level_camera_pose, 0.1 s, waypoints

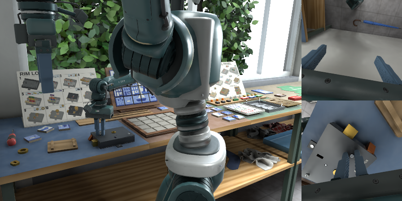R -213 409 1014, 0 100 1, -99 0 15, 14. L -217 93 507, 1 100 0, 43 0 -90, 110. Base. Camera 452, 0 25 97, 100 -2 0
R447602503500600501401500515014 L446523377501600500543500410110 B500500500

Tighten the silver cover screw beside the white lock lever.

R447602503500600501405500467014
